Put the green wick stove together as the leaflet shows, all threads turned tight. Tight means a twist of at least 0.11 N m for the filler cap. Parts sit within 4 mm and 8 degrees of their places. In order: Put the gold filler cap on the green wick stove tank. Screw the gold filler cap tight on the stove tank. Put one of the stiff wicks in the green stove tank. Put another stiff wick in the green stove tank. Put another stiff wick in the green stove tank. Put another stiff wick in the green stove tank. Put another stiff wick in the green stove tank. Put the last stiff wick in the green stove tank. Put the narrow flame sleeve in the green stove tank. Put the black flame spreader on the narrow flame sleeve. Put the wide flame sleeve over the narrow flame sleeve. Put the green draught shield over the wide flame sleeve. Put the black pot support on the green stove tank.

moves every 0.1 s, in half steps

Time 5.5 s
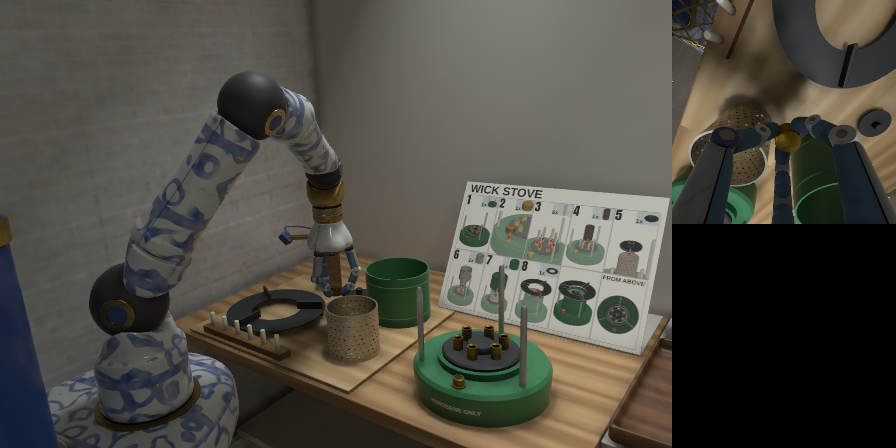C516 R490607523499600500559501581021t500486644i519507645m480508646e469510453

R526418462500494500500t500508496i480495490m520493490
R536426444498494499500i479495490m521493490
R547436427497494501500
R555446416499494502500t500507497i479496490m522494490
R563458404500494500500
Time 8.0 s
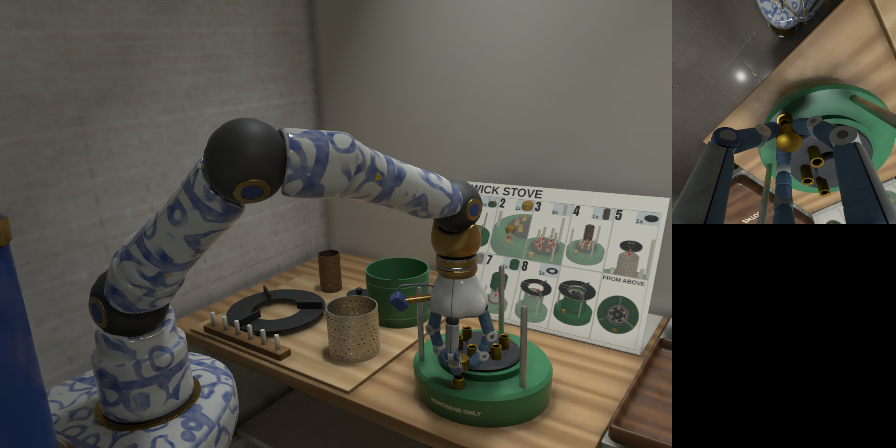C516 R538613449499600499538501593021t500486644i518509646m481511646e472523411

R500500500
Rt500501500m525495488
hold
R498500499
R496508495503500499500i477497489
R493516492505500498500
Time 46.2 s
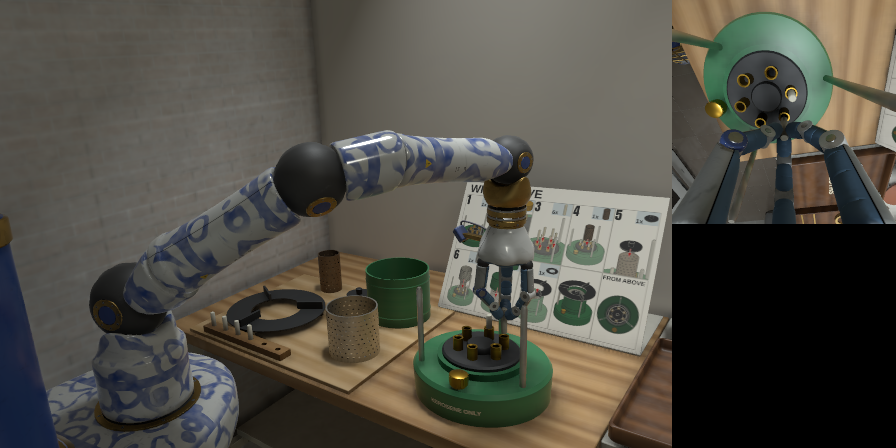C516 R561600468499600502598501518004t500490646i509505646m492505646e489534431

R500524500
R498522499
R498520499t500510495i488493493m511493494
R500516500t500503498i496498498m504498498
R500510500t500499500i501500500m499500500
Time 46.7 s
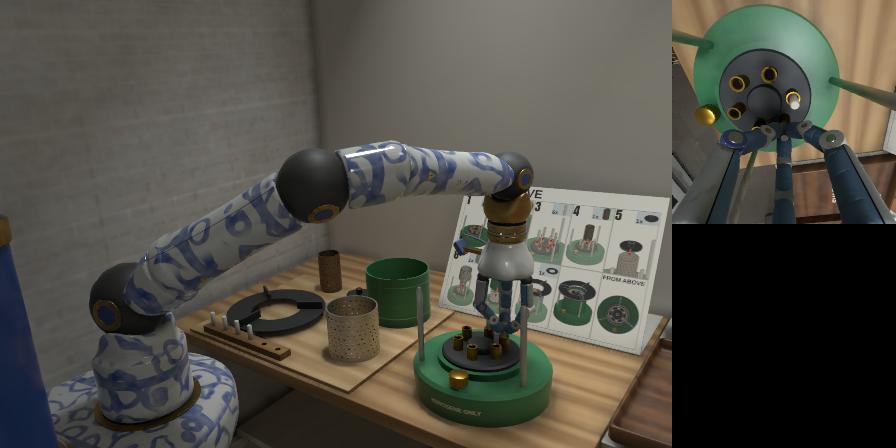C516 R561606468498600502598501517004t500490646i509505646m491505647e490536430

R500504500t500499500i501500500m499500500
Rt500498500i501501500m499501500
Rt500498500i502501500m498501500
Rt500494499i505503499m494503499
Rt500494500i506503500m493504500
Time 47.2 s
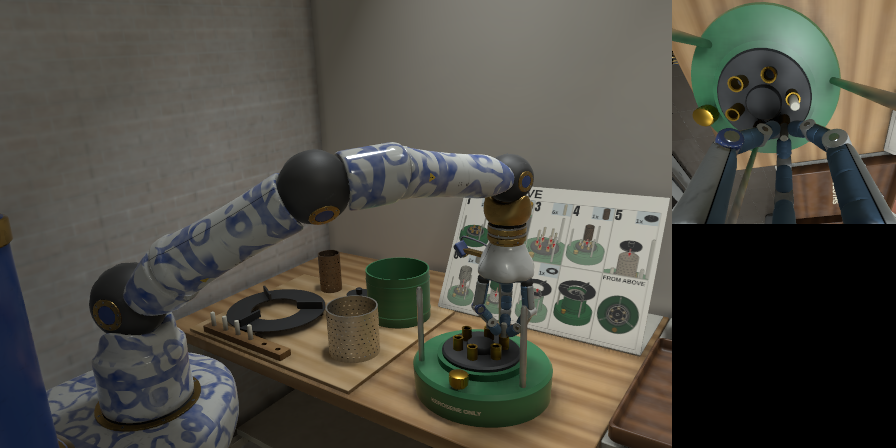C516 R561607468498600502598501517010t500486647i512507647m489506647e490536430

R499492502i504503500m495503500
R499476502
R489458503t500499500
R474444511
R454436519
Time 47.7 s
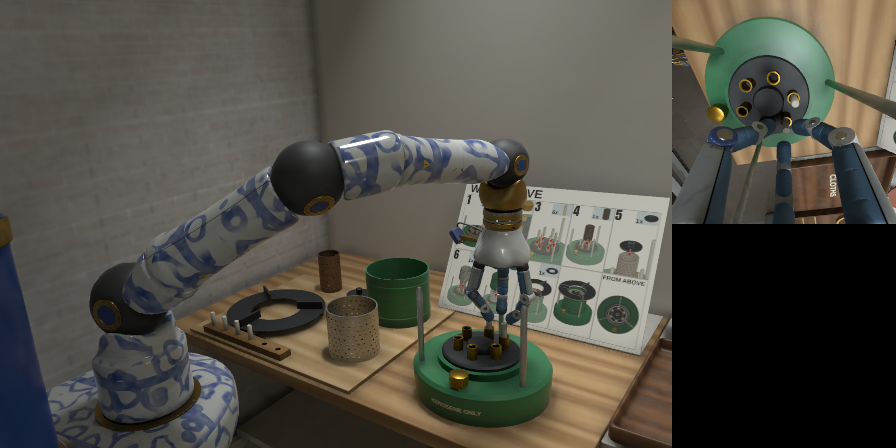C516 R559600469498600502598501518022t500481647i517510646m483509647e487532430

R440436525
R427444532
R415454537
R404468542e438436502
R395482547
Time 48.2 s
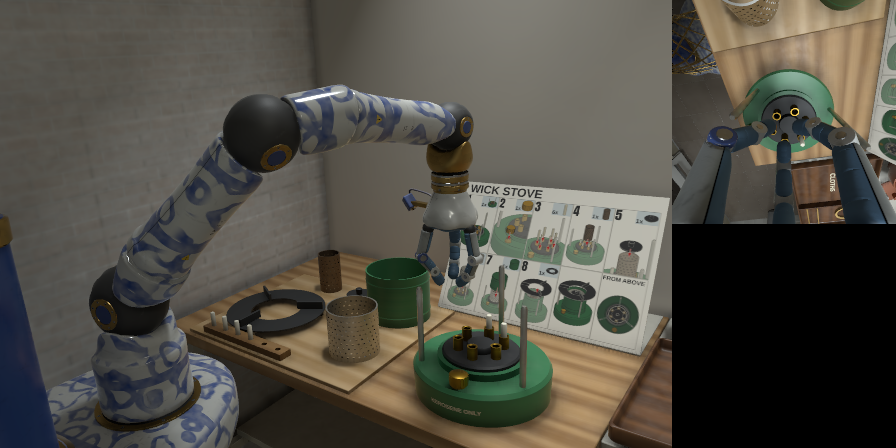C516 R541587476499600502598501518022t500481647i517510646m483510647e473515429

R387494549
R381506551
R378514554
R377520555
R379522555e434462531
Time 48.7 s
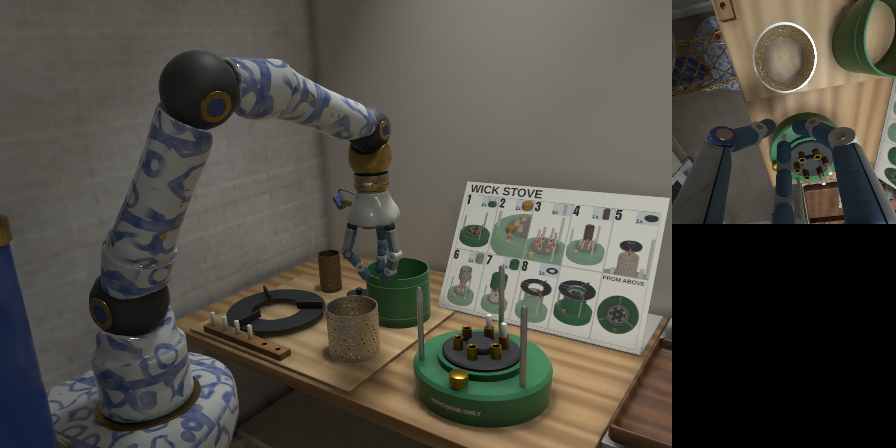C516 R507589490499600501598501517022t500481647i517510646m483510647e455502432

R378522554
R378522554499498502500
R380524553
R379528555
R382536554
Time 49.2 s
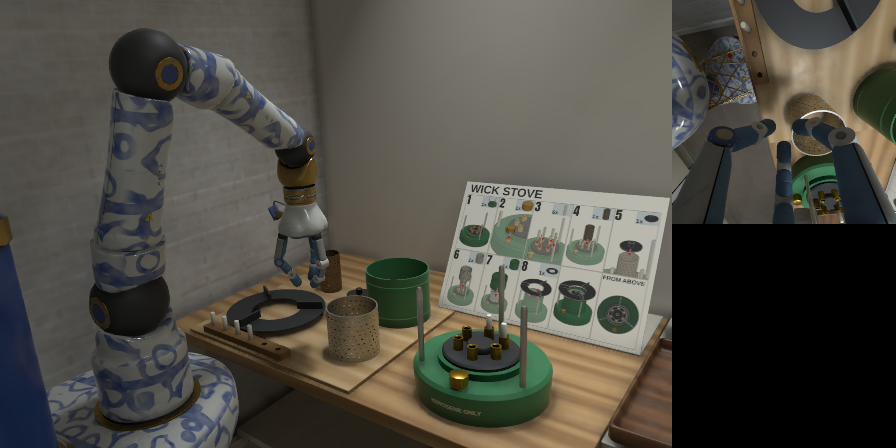C516 R475595504499600500598501518022t500480647i517510646m483510647e438494443

R386548551
R391562549
R403566544
R423564536
R446554526
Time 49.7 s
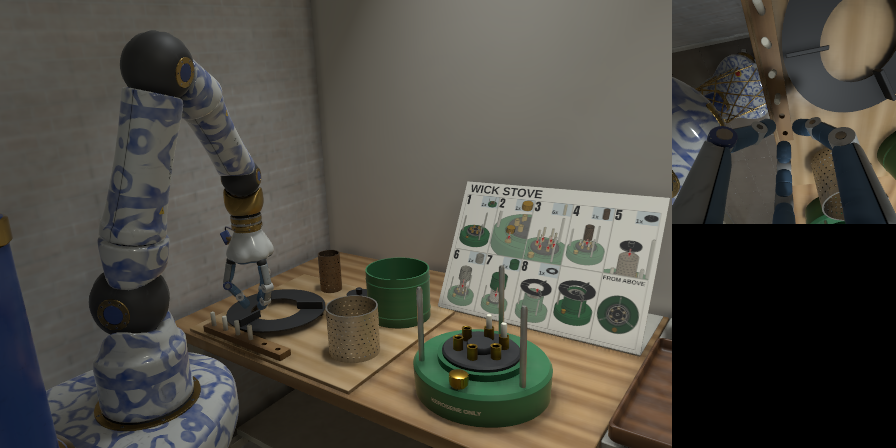C516 R449611515499600499598501518022t500480647i517510646m483510647e440495454

R471538512
R491522504
hold
R502502501500500500500
R500500500
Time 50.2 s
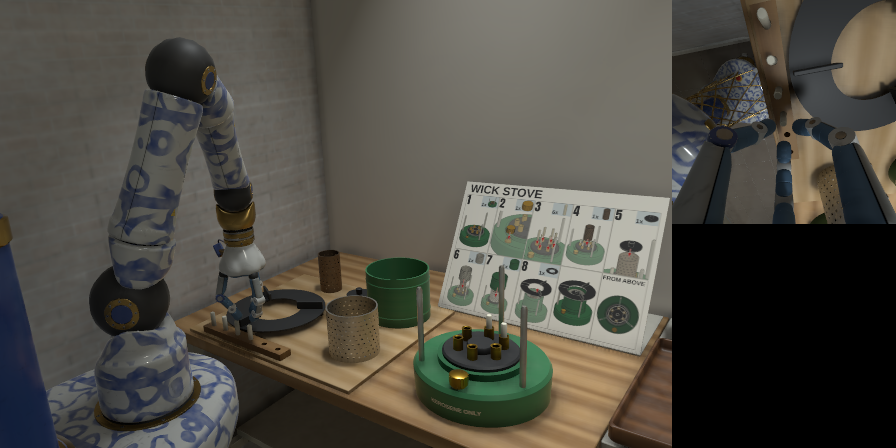C516 R446616516499600500598501518022t500480647i517510646m483510647e445497458

hold
hold
R498516499
R498534499t500503500i498498500m503499500
R500536500t500505500i496497500m504497500
R499528502t500505500m504497500
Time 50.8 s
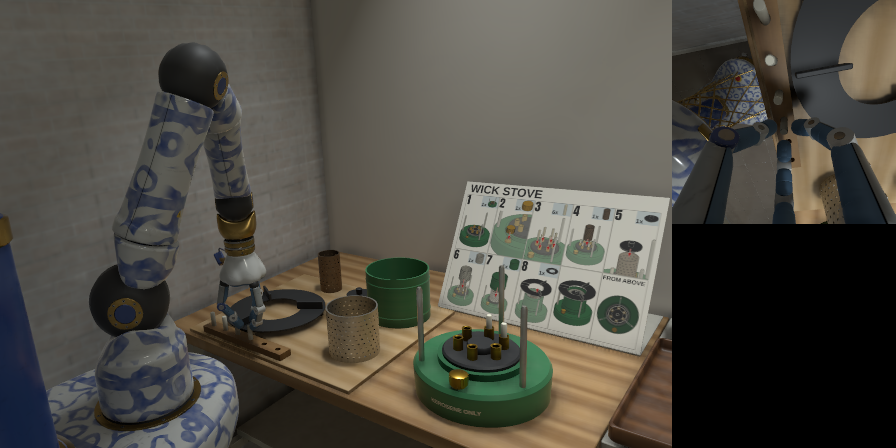C516 R445622516499600500598501518018t500483647i515509647m485509647e449500461

R500516500t500505500i496498500m505497500
Rt500505500i496498500m505498500
Rt500505500i496498500m505497500
Rt500505500i496497500m505497500
R500496500t500503499i496498498m504497498
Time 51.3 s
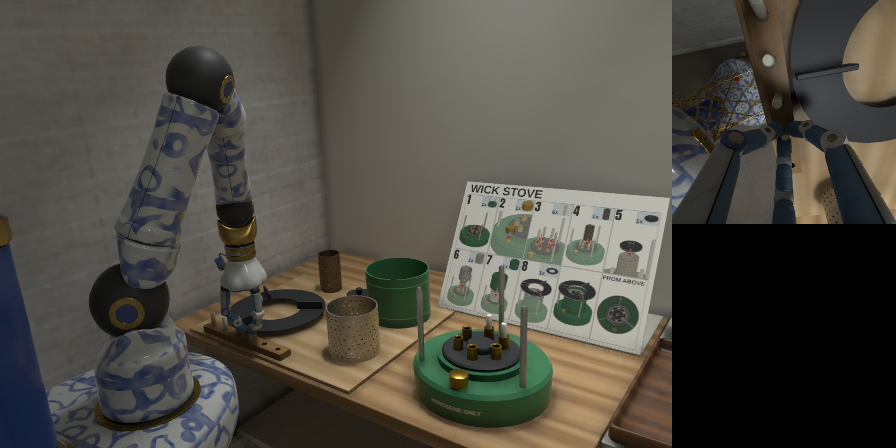C516 R445624516499600500598501518007t500489647i511506647m490506648e450500462

R501484498t500507496i490494494m510494493
R506468497t500512492i484491489m516491488
R528454490i484491489m517491488
R553444480t500512493m516491490
R576430472
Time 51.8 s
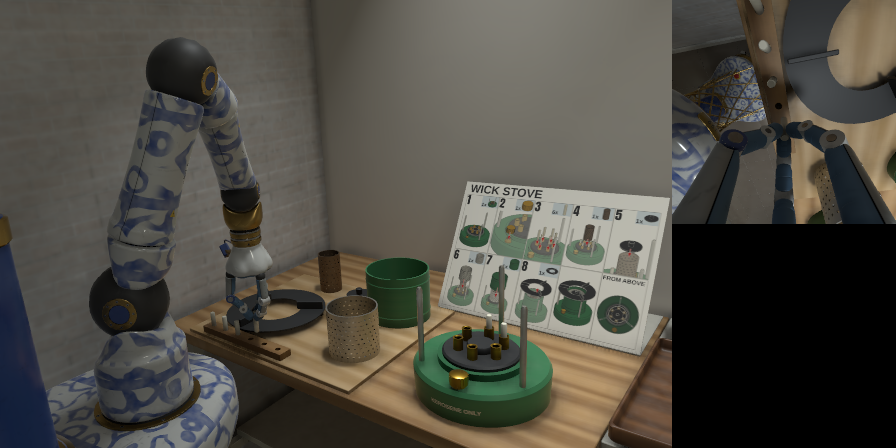C516 R451615514499600500598501518004t500490646i510505646m492505646e445497454

R589420463e445480454
R600422459498500499500
R605432458
R613444455
R617456452
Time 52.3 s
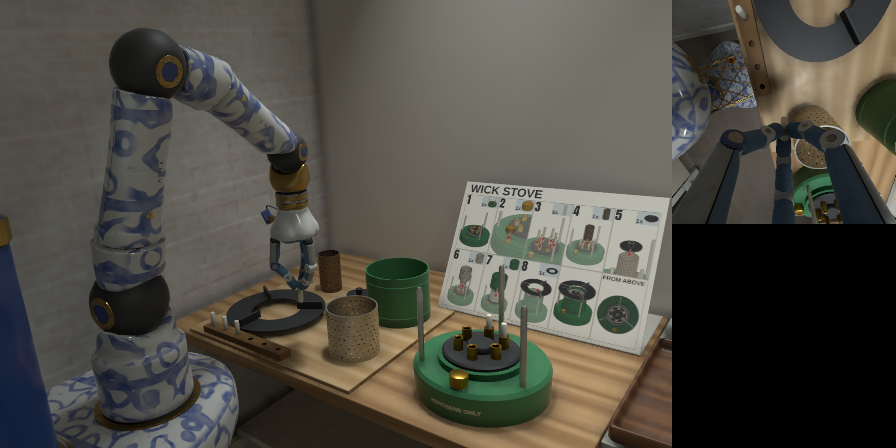C516 R477596505499600500598501518004t500490646i510505646m491505646e439495444

R622468451
R626478448
R630488448
R628494449e573540477
R628500449e572542483
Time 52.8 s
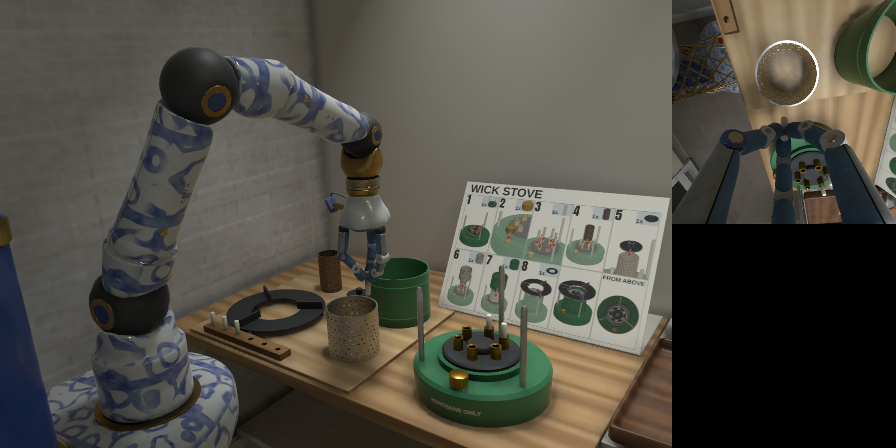C516 R506590493498600501598502518004t500490646i510505646m491505646e458503435

R628502449
R628506449
R625510450
R607516459
R582522468
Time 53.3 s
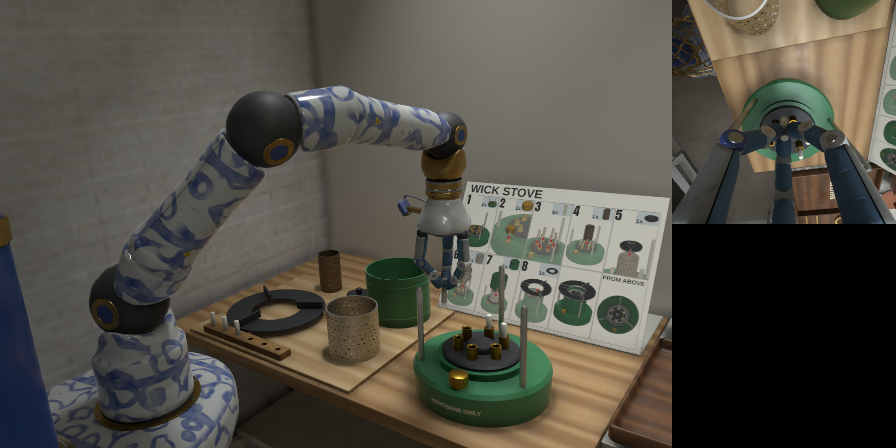C516 R541591480498600501598502518004t500490646i510505646m491505646e477518432

R548526482
R519524494
R504514500499502497500
R502506501
R500502500
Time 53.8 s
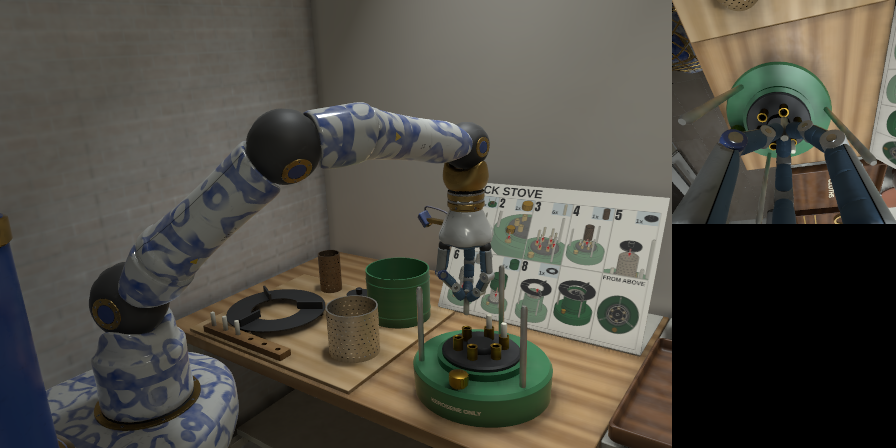C516 R548596477499600501598501517004t500490646i510505646m491505646e481522432

hold
hold
hold
R498514499
R499526497
R499528497501500498500
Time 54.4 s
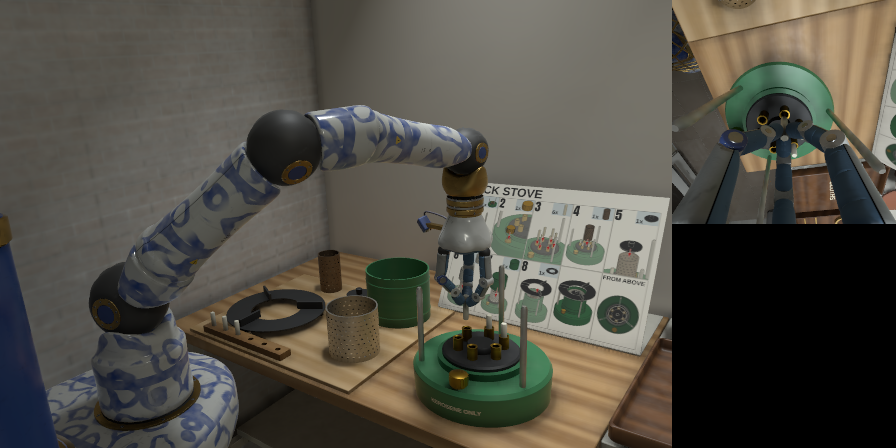C516 R547599477499600500598501517004t500490646i509505646m491505646e481523432

R498524499
R498522499
R500524500
R502524501
R500522500t500509495i489493493m513494492
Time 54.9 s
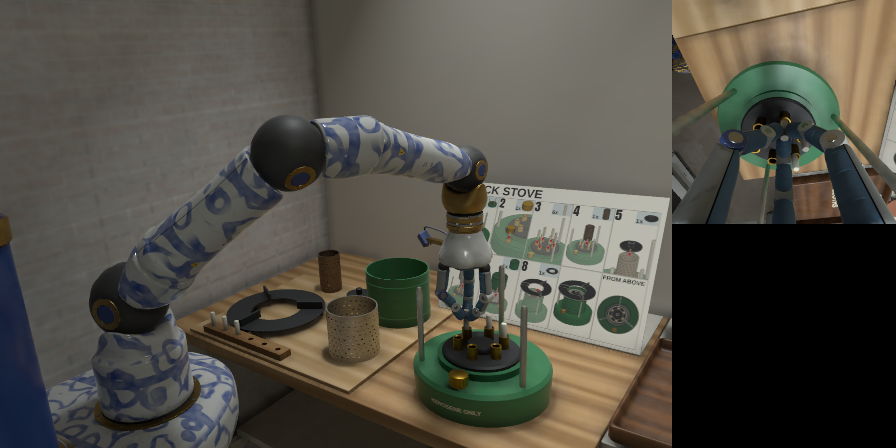C516 R547604477500600501599500517004t500490646i509505646m491505646e483525431

R500516500t500503499i496498498m504498498
R500510500t500499500i500501500m499500500
Rt500499500i501501500m499500500
Rt500498500i501501500m499501500
Rt500498500i502501500m498501500
Rt500494500i505503500m494503500
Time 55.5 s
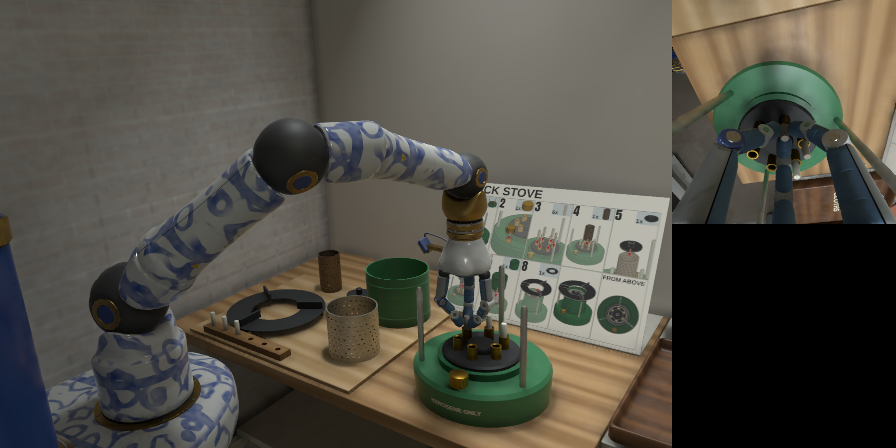C516 R548608477500600501598500517009t500487646i512507646m489506647e483525430

Rt500494500i506503500m493504500
R500486500t500495500i504502500m495503500
R498464499
R489450503e480474508
R474448511t500499500
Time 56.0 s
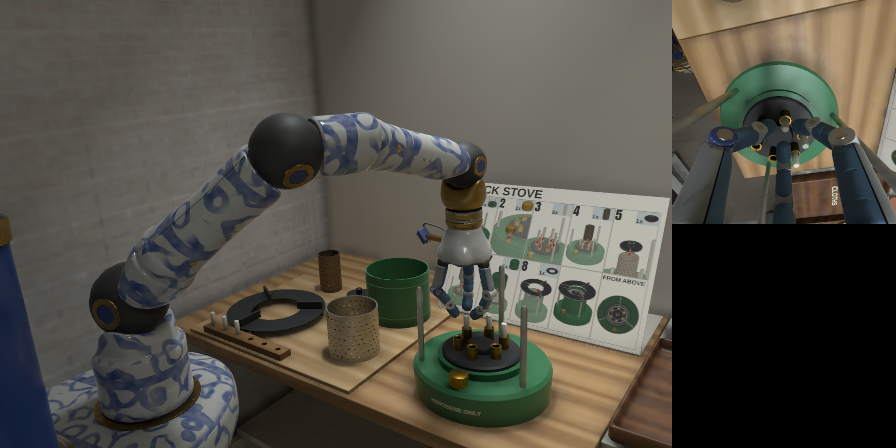C516 R547601477500600501598500517022t500481646i517510646m483509647e481523431

R450456523500502500500
R427468532500504500500
R405484541500506500500
R389498549501508503500
R381506551501508503500
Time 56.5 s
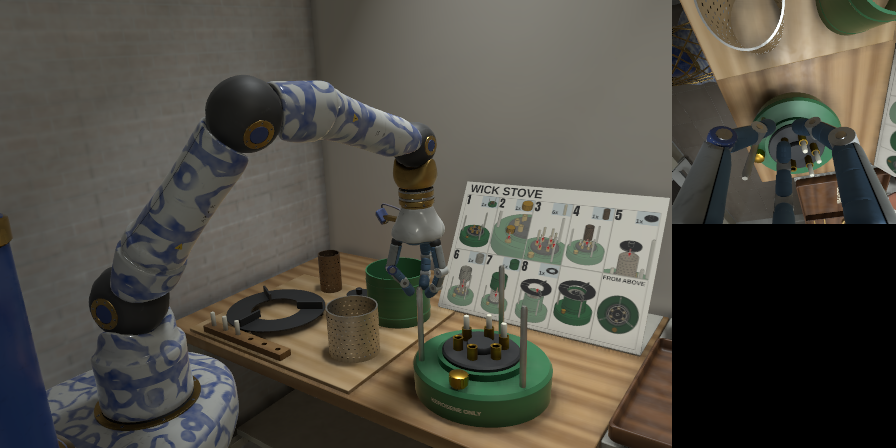C516 R526595486501600501599499513023t500480646i517510646m483509647e468510432

R378512552501508503500e437454526
R378516552501510503500
R380518553501510503500
R380518553501508503500
R381518551501508503500
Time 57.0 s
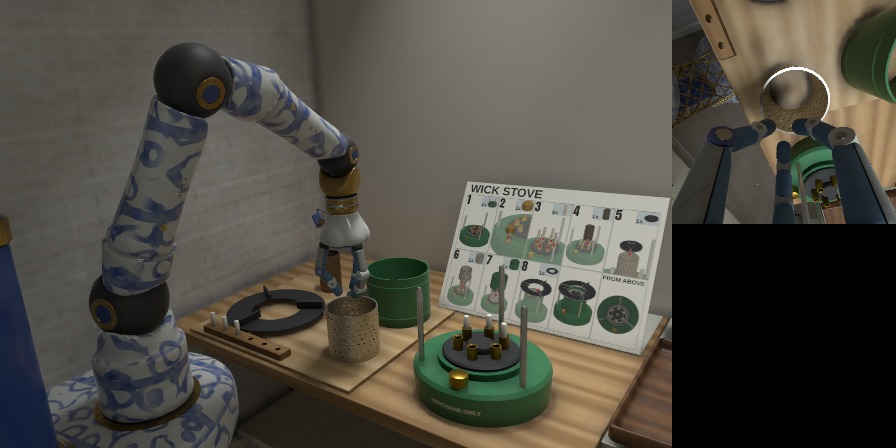C516 R494599499500600500600500505023t500480646i517510646m483509647e452500440

R380518553501508503500
R380518553501508503500e450482540
R380518553501508503500
R380520553501508503500
R382526554501508503500
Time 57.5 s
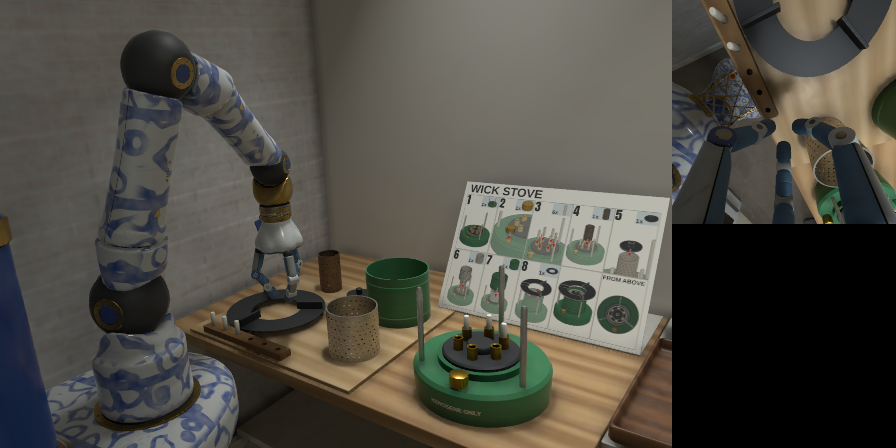C516 R463605512500600500600500497023t500480646i517510646m483509647e440495450

R385534553501508503500
R396538548501506503500
R415538537501506503500
R444534525
R473526513
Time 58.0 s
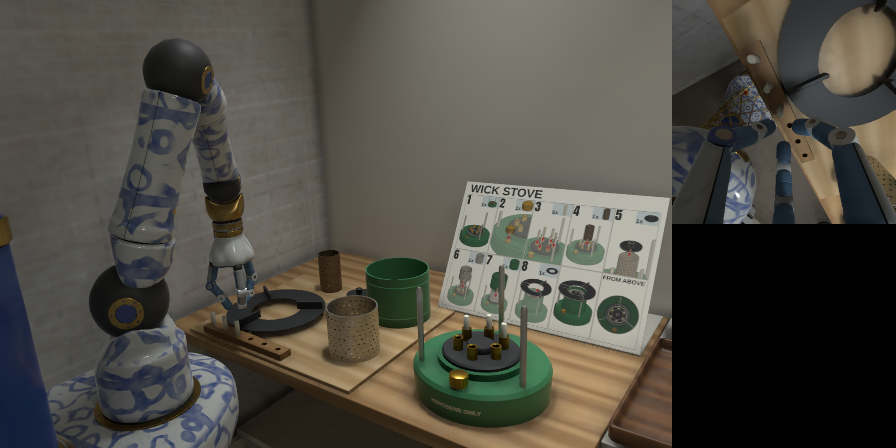C516 R440613522500600499600500492023t500480646i517510646m483509647e444498462

R491518504
hold
R500502500
hold
hold
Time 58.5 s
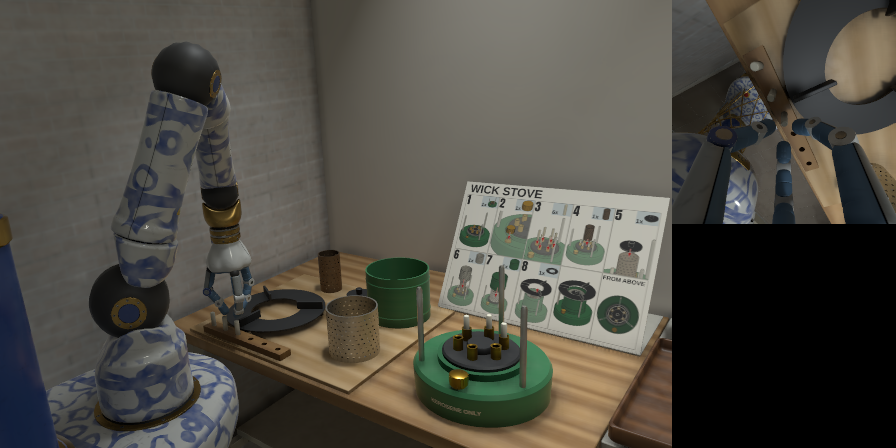C516 R438616523499600499600501492023t500480646i517510646m483509647e446499463

R500518500502500501500
R500534500t500502500i498499500m503499500
R500538500t500504500i496498500m505498500
R501530498t500504500
R500516500t500504500i496498500m505497500
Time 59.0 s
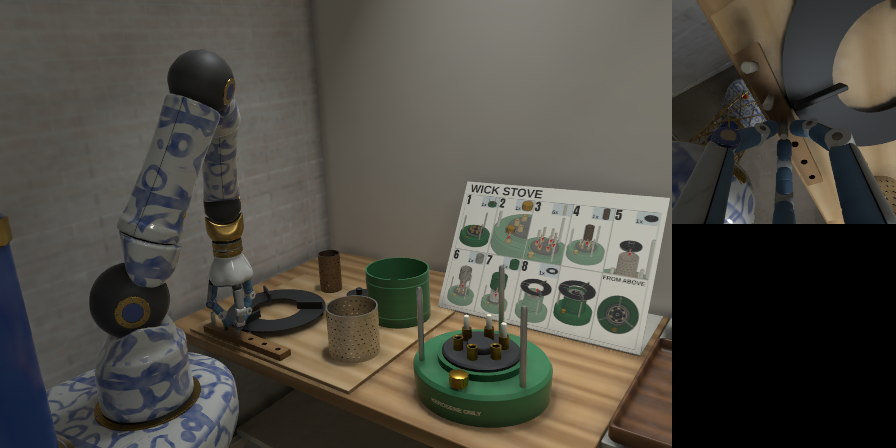C516 R438624523499600500600501491015t500484646i514508646m487508647e450501468

R500504500t500504500i496498500m505497500
Rt500504500i496498500m505497500
Rt500504500i496497500m505497499
Ri498499500m501499499
R500500500t500504498i494496496m507496496
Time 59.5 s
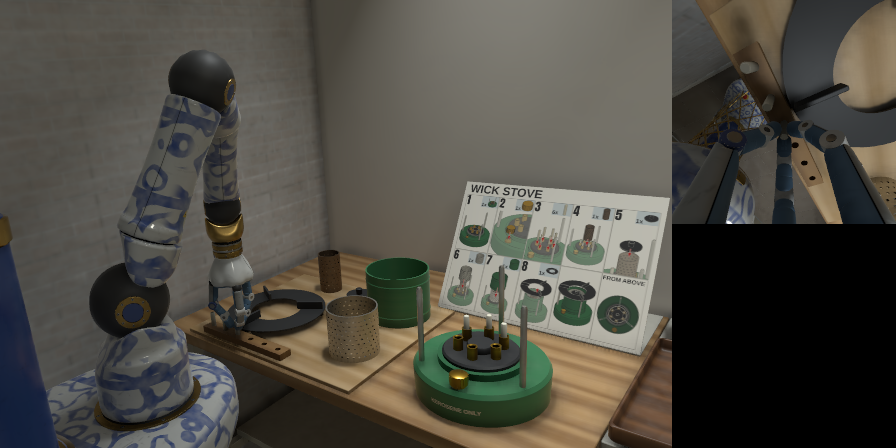C516 R438624523499600500600501491007t500488647i511506647m491506647e450502468

R500498500t500509495i488493492m513492492
R501484498t500512493i484491489m517490489
R506466497501500498500
R528456485501502498500
R553452471500506500500
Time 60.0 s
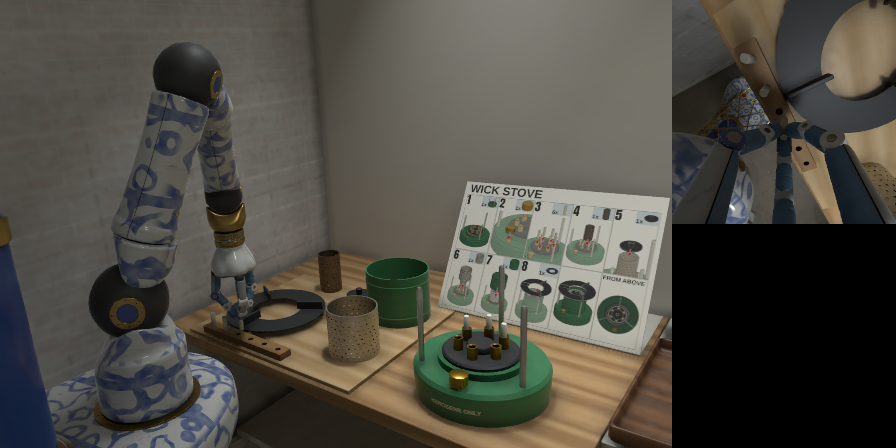C516 R440618522500600501600500491004t500489646i509505646m492505646e446499463

R578446457499512502500
R595440448500518500500
R604438443498520499500
R605438442498520499500
R607438441498522499500
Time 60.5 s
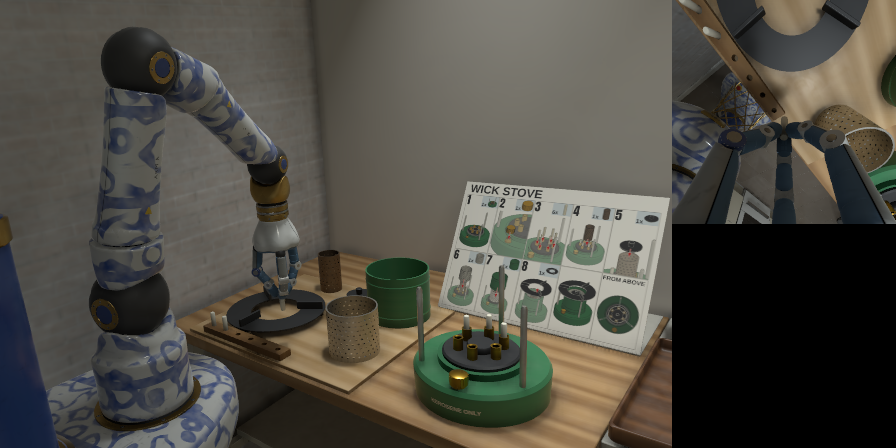C516 R467601507499600501597501475004t500489646i509505646m492505646e434494449

R606438440498522499500
R606436440498522499500
R605438442498522499500
R605438442498522499500
R606440442498522499500e551514466
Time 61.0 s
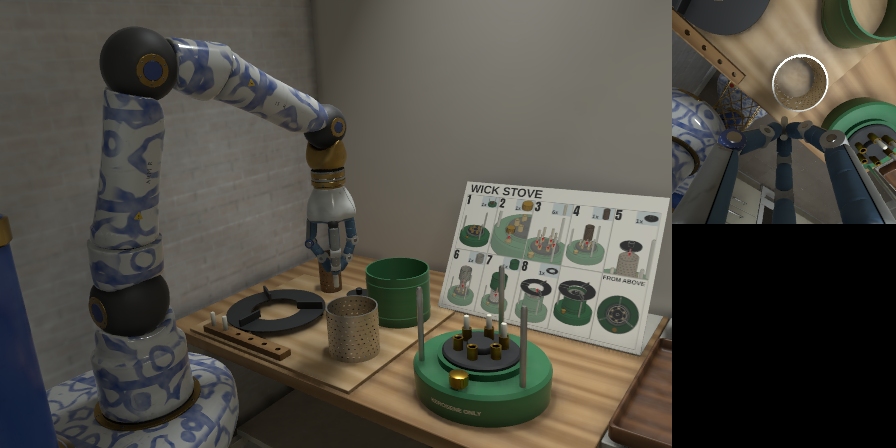C516 R495584493499600502590502456004t500489646i509505646m492505646e436494442

R604442443498520499500e555516468
R600446446498520499500e559520470
R595460448496520498500e561524473
R590476452496518498500e561528478
R590494452498516499500e566534480
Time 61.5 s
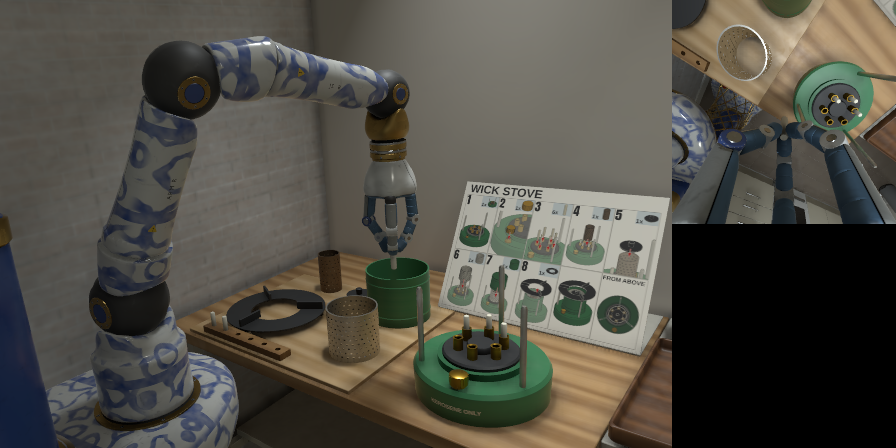C516 R520573479499600501581501442004t500489646i509505646m492505646e451500434

R591510450498516499500
R595530448498518499500
R596546449498520499500
R598562450498520499500e578564480
R593572451499520497500e575570481
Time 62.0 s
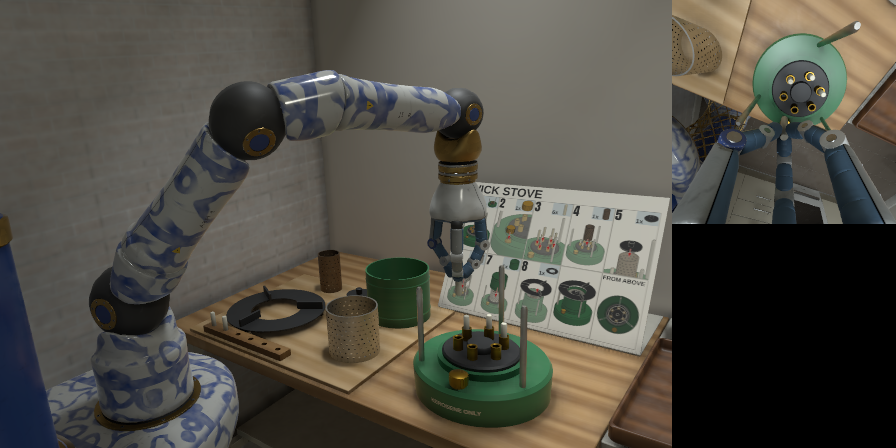C516 R542582467498600501571502430004t500489646i509505646m492505646e471513429

R578570457499516497500e563566483
R560558468499512497500e550560486
R536542483e531540489
R514530494499504497500
R502516501
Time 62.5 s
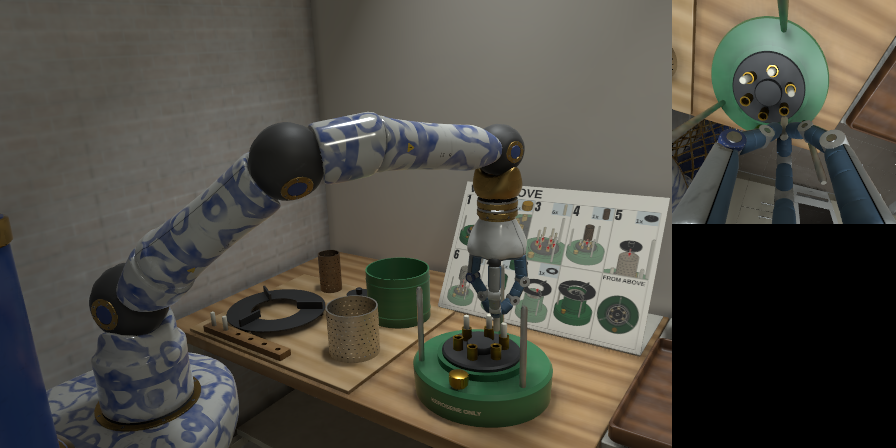C516 R556595460499600501564501424004t500489646i509505646m492505646e482526426

R499506502498500499500
hold
hold
R500514500502500501500
R500526500
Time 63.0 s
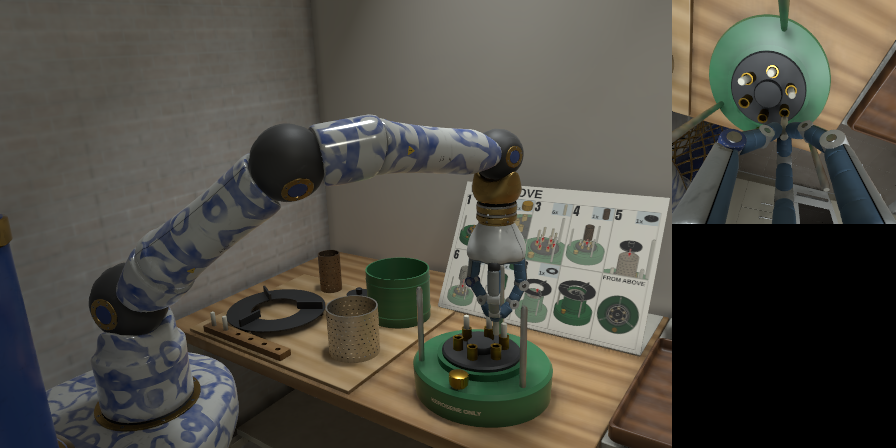C516 R556598460499600501564501424004t500489646i509505646m492505646e482527426

R500530500502500501500
R497524501502500501500
R498524499
R500522500
R500522500
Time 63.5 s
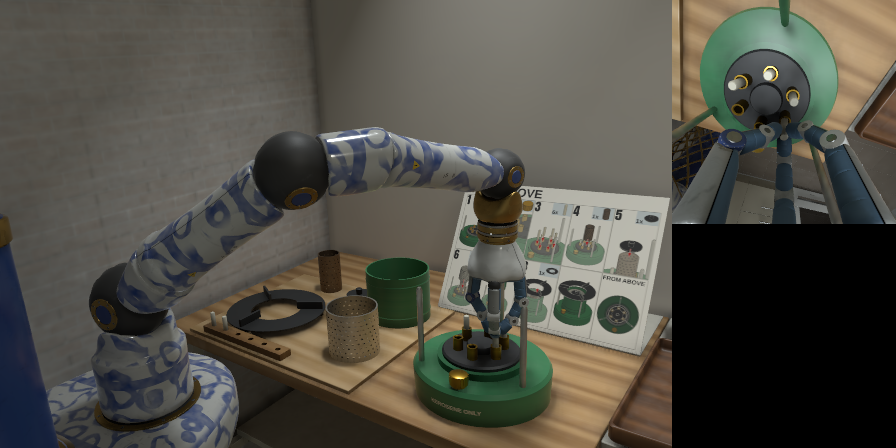C516 R555604460498600502564502423004t500489646i509505646m492505646e484529424

R500522500t500509495i489493494m511493493
R500518500t500503498i496498498m504497498
R500510500t500499500i501500500m499500500
Rt500499500i501501500m499501500
Rt500498500i501501500m499501500
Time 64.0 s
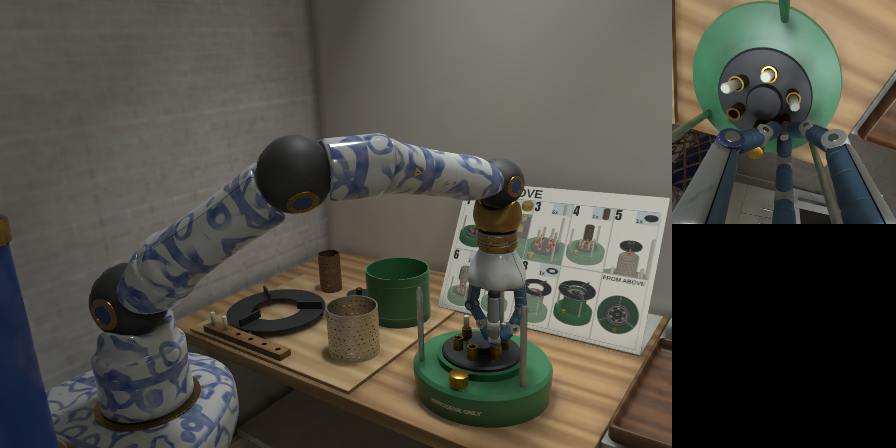C516 R556607460498600502564502423007t500488646i511506646m491505647e484530424

Rt500498500i502501500m498501500
Rt500494500i505503500m494504500
Ri506503500m492504500
R499490502i504502500m494503500
R499474502
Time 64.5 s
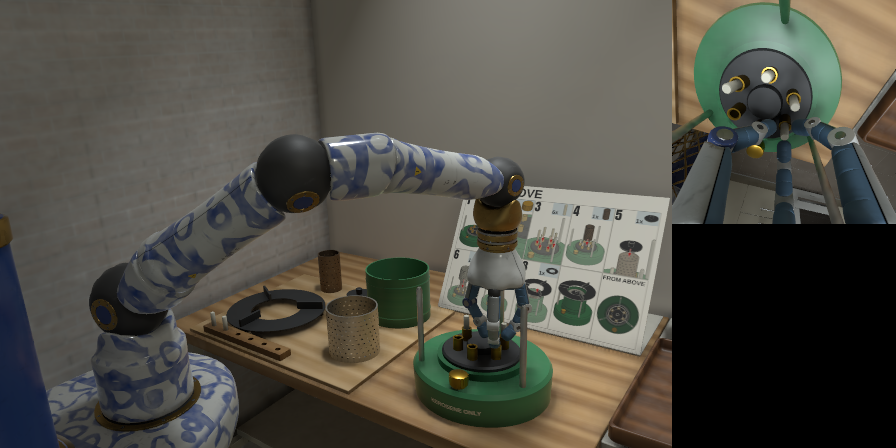C516 R555606460498600502564502423021t500481646i516509646m484510647e484530424

R490454506500498500500
R476438512500496500500
R463430519500492500500t500499500
R453426525500488500500
R446432531500484500500
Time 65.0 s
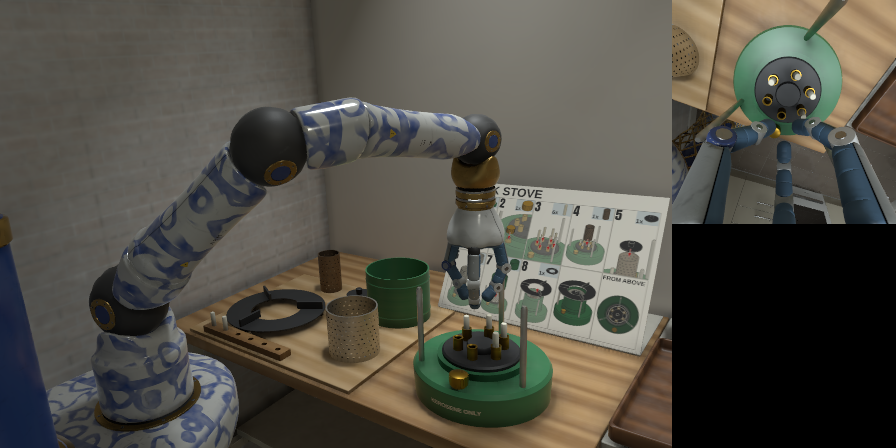C516 R548591464499600502569502427023t500480646i517509646m483510647e477521425

R440444534501482503500
R430458540501482503500
R420470546500482500500
R410484552500480500500
R400500558502478501500
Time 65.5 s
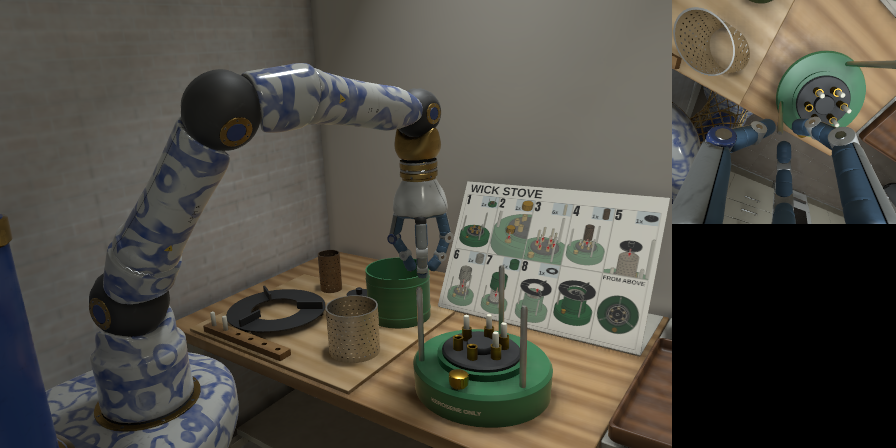C516 R526581476499600501581501442023t500480646i517509646m483510647e464509425

R394514562502476501500
R388524564501474503500e447464520
R388530564501474503500e452470523
R390534565502476501500e459476522
R391534563502476501500
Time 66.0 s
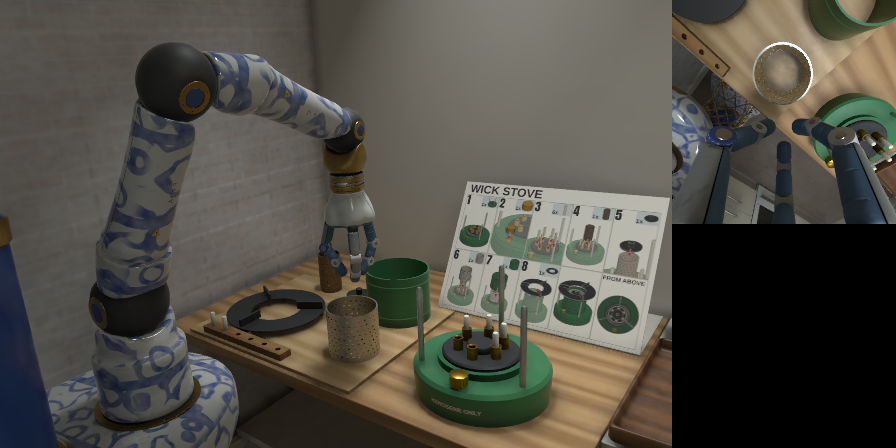C516 R497589492500600501592501461023t500480646i517509646m483510647e450500431

R388534564502474501500
R387534565502474501500
R388534564502474501500
R390534565501474503500e495494536
R390534565501476503500e501498541
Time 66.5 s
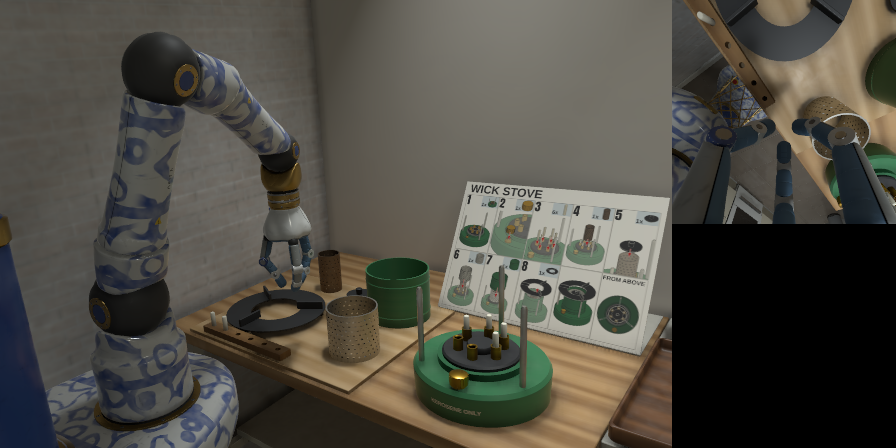C516 R468598508500600500599500483023t500480646i517509646m483510647e444496440

R390536565502476501500e502498548
R387536565502474501500e507502556
R390540565504474502500e519508564
R393546564503474504500e530516576
R403548556501478503500e531522579
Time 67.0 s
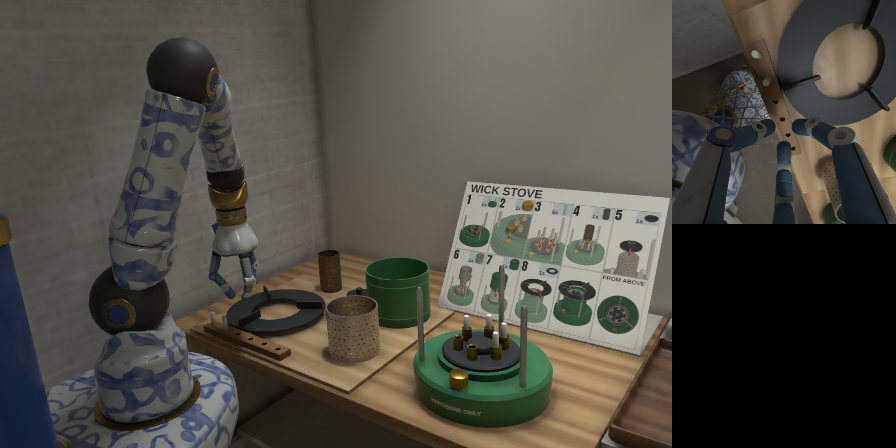C516 R439609524500600500600500506023t500480646i517509646m483510647e446498456

R420544546502482501500e525524574
R448534531502490501500e517520554
R475526514
R494518503
hold
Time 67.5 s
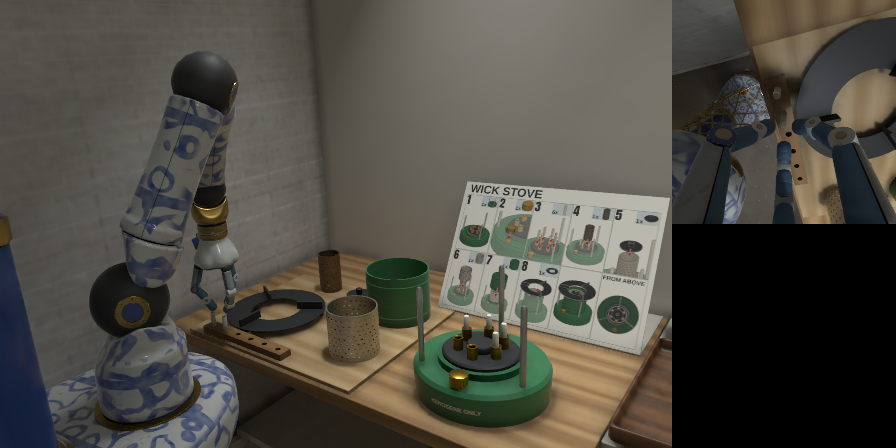C516 R430616529499600500599501512023t500480646i517509646m483510647e450502469

R500502500
hold
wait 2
R500518500
R499534502497498501500t500502500i498499500m503498500
R499536502t500504500i496498500m504497500
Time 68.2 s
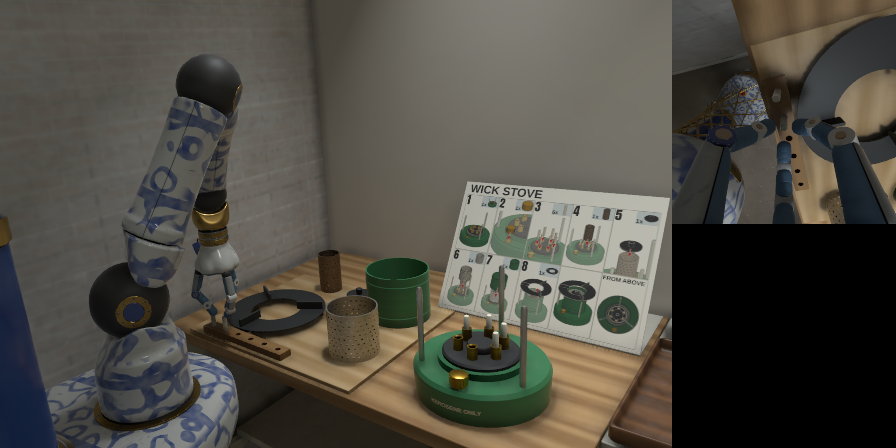C516 R430619529499600500599501512023t500480646i517509646m483510647e452504472

R498528499m505497500
R499516497t500504500i496498500m505497500
Rt500504500i496498500m505497500
R500500500t500504500i496498500m505497499
Rt500504500i496498500m505497499
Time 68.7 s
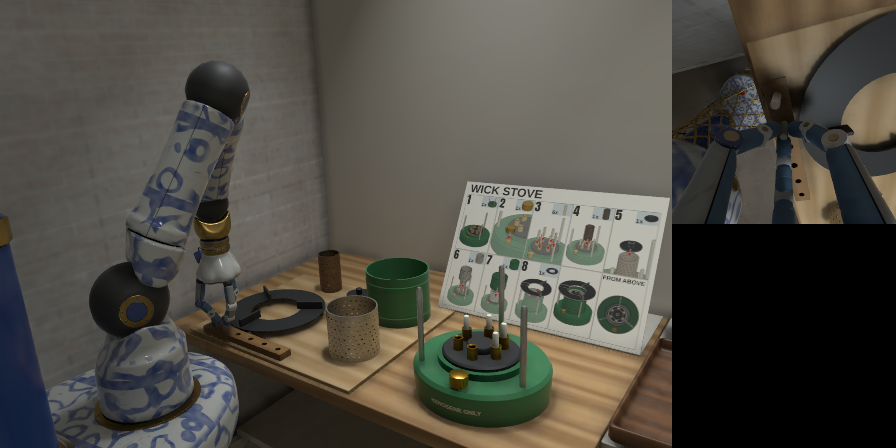C516 R430624529499600499599501513008t500487646i511506647m490505647e454506475

Ri499500500m501500500
Rt500504498i494496496m506497496
R500496500t500508495i488493492m513493492
R503484499t500511493i484490489m517490488
R508468497m516491490
